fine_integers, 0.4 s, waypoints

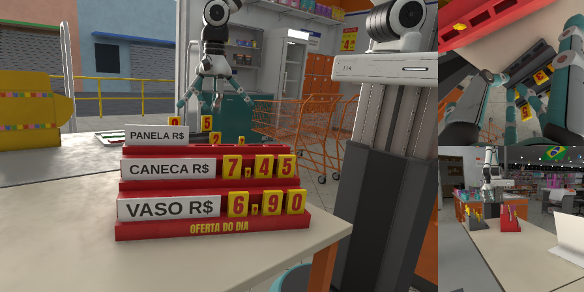R 532 -222 242, -1 1 -100, -9 -100 0, 21, tips 0 -19 147, 111 -36 131, 11 15 146, -11 15 147, -113 -36 129. Base. Camera 924 474 338, -50 -82 -26, -86 51 6
53190,-22210,24218,-31337,1409,135,2102,0,-1851,14661,11107,-3590,13091,1076,1493,14613,-1126,1483,14674,-11269,-3642,12920,0,0,0

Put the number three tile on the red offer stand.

57430,-34104,21548,-31408,-200,-37,2154,0,-1848,14665,11317,-3692,12781,1016,1448,14540,-1154,1505,14690,-11260,-3640,12919,-9,-13,1
